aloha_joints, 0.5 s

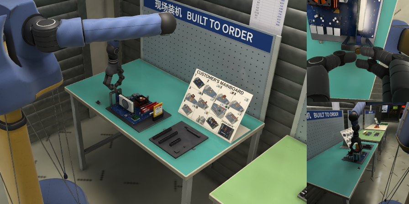R joints 93 36 -118 128 -67 -13 2, 537 -147 129, -1 1 -100, -100 7 1, 1, tips 0 -14 159, 15 13 161, -15 6 158. Torso joints 851. Base. Camera -777 -1670 1309, 62 56 -54, 67 -74 1
[1.627, 0.632, -2.059, 2.227, -1.168, -0.230, 0.030, 0.01, 0.000, -0.014, 0.159, 0.015, 0.013, 0.161, -0.015, 0.006, 0.158, 0.851, 0.000, 0.000, 0.000]

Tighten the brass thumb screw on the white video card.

[1.602, 0.654, -2.021, 2.218, -1.197, -0.231, 0.999, 0.00, 0.000, -0.008, 0.155, 0.015, 0.007, 0.157, -0.015, 0.006, 0.158, 0.849, 0.000, 0.000, 0.000]
